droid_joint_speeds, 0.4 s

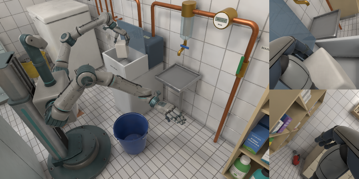R joints 138 -3 -3 89 67 61 -67, 677 -375 605, 32 -51 -80, 43 -67 60, 93, tips 15 -10 122, 21 103 119, 4 105 123, -13 105 119, -28 102 98. L joints 153 60 45 79 -29 -87 11, 563 346 755, -2 -3 -100, -89 45 1, 79, tips 15 10 122, 21 -85 123, 4 -84 124, -12 -84 119, -28 -89 104. Torso joints 344. Camera 371 -911 1366, 14 74 -65, 96 -27 -10

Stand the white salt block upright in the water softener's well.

[0.01, 0.00, 0.00, 0.00, 0.00, 0.00, 0.00, 0.00, 0.000, 0.000, 0.000, 0.000, 0.000, 0.000, 0.000, 0.000, 0.000, 0.000, 0.000, 0.000, 0.000, 0.000, 0.000, -0.18, 0.39, -0.07, 0.46, -0.50, 0.43, -0.08, 0.31, 0.010, 0.000, 0.000, 0.000, 0.000, 0.000, 0.000, 0.000, 0.000, 0.000, 0.000, 0.000, 0.000, 0.000, 0.000, -0.002]
